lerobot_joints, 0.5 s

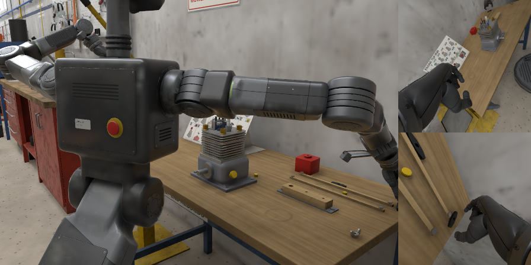R joints 61 91 -84 80 -126 29 -159, 403 -712 805, -6 -41 -91, 98 -18 2, 39, tips 15 10 124, 15 84 126, 6 44 74, -10 40 66, -21 39 59. L joints 138 76 -109 96 125 -83 -36, 411 361 1114, 0 1 -100, -50 87 1, 12, tips 17 -28 106, 17 -67 108, 6 -43 74, -10 -40 66, -21 -39 59. Torso joints 252. Base. Camera -688 -572 1233, 87 42 -24, 43 -90 -1
{"right_j1.pos": 60.8, "right_j2.pos": 90.5, "right_j3.pos": -83.5, "right_j4.pos": 80.0, "right_j5.pos": -126.0, "right_j6.pos": 28.6, "right_j7.pos": -159.0, "right_grip.pos": 41, "right_thumb_x.pos": 15.4, "right_thumb_y.pos": 9.6, "right_thumb_z.pos": 124.4, "right_index_x.pos": 15.1, "right_index_y.pos": 84.3, "right_index_z.pos": 125.5, "right_middle_x.pos": 6.1, "right_middle_y.pos": 43.6, "right_middle_z.pos": 74.5, "right_ring_x.pos": -10.0, "right_ring_y.pos": 40.2, "right_ring_z.pos": 65.9, "right_little_x.pos": -21.5, "right_little_y.pos": 39.2, "right_little_z.pos": 59.4, "left_j1.pos": 138.4, "left_j2.pos": 76.3, "left_j3.pos": -109.2, "left_j4.pos": 95.9, "left_j5.pos": 125.4, "left_j6.pos": -83.2, "left_j7.pos": -36.4, "left_grip.pos": 13, "left_thumb_x.pos": 17.2, "left_thumb_y.pos": -27.7, "left_thumb_z.pos": 106.1, "left_index_x.pos": 17.2, "left_index_y.pos": -66.8, "left_index_z.pos": 108.0, "left_middle_x.pos": 6.3, "left_middle_y.pos": -43.0, "left_middle_z.pos": 73.7, "left_ring_x.pos": -10.1, "left_ring_y.pos": -40.1, "left_ring_z.pos": 66.0, "left_little_x.pos": -21.3, "left_little_y.pos": -39.3, "left_little_z.pos": 59.2, "t1.pos": 251.5, "forward.pos": 0.0, "left.pos": 0.0, "turn_left.pos": 0.0}

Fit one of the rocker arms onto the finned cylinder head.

{"right_j1.pos": 59.3, "right_j2.pos": 88.8, "right_j3.pos": -84.5, "right_j4.pos": 79.1, "right_j5.pos": -130.0, "right_j6.pos": 26.9, "right_j7.pos": -154.8, "right_grip.pos": 41, "right_thumb_x.pos": 15.4, "right_thumb_y.pos": 9.3, "right_thumb_z.pos": 124.4, "right_index_x.pos": 15.1, "right_index_y.pos": 84.2, "right_index_z.pos": 125.2, "right_middle_x.pos": 6.1, "right_middle_y.pos": 43.6, "right_middle_z.pos": 74.6, "right_ring_x.pos": -9.7, "right_ring_y.pos": 40.4, "right_ring_z.pos": 65.5, "right_little_x.pos": -21.5, "right_little_y.pos": 39.8, "right_little_z.pos": 59.0, "left_j1.pos": 138.4, "left_j2.pos": 76.3, "left_j3.pos": -109.2, "left_j4.pos": 95.9, "left_j5.pos": 125.4, "left_j6.pos": -83.2, "left_j7.pos": -36.4, "left_grip.pos": 13, "left_thumb_x.pos": 17.1, "left_thumb_y.pos": -27.6, "left_thumb_z.pos": 106.1, "left_index_x.pos": 17.5, "left_index_y.pos": -66.1, "left_index_z.pos": 107.9, "left_middle_x.pos": 6.3, "left_middle_y.pos": -43.4, "left_middle_z.pos": 73.4, "left_ring_x.pos": -10.2, "left_ring_y.pos": -40.6, "left_ring_z.pos": 65.3, "left_little_x.pos": -21.3, "left_little_y.pos": -39.7, "left_little_z.pos": 58.9, "t1.pos": 251.5, "forward.pos": 0.0, "left.pos": 0.0, "turn_left.pos": 0.0}
